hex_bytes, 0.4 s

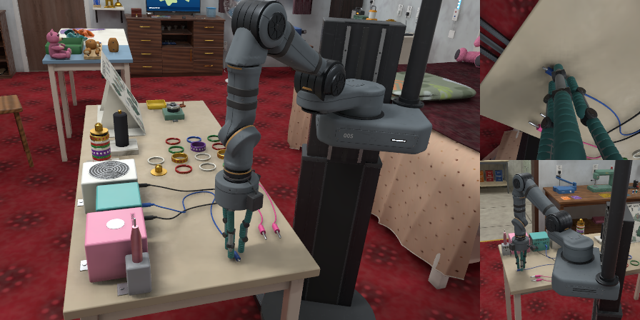R 14 632 826, 0 100 0, -97 0 -23, 24. Base. Camera 652, 2 43 90, 100 -5 0

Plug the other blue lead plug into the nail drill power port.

7FE7FC85A800800800D0D800800800
